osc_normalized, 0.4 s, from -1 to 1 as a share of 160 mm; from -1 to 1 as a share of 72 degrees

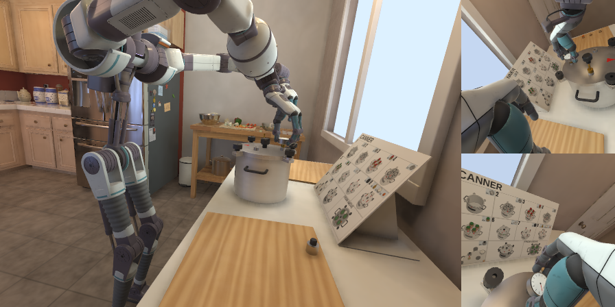R 687 -63 1088, -1 -1 -100, 72 -70 0, 45, tips 21 26 154, 34 91 155, 9 92 154. L 691 254 1150, -1 0 -100, -62 78 0, 37, tips 21 -19 154, 21 -97 155, 9 -55 93. Base. Camera 646 -895 1213, -18 96 -24, 98 20 8

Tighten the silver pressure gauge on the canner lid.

[-0.003, 0.004, -0.008, 0.008, 0.004, 0.612, 0.21, 0.000, 0.000, 0.000, 0.000, 0.000, 0.000, 0.000, -0.010, 0.000, 0.000, 0.000, 0.000, 0.000, 0.000, 0.000, 0.39, 0.000, 0.000, 0.000, 0.000, 0.000, 0.000, 0.000, 0.000, 0.000, 0.000, 0.000, 0.000]
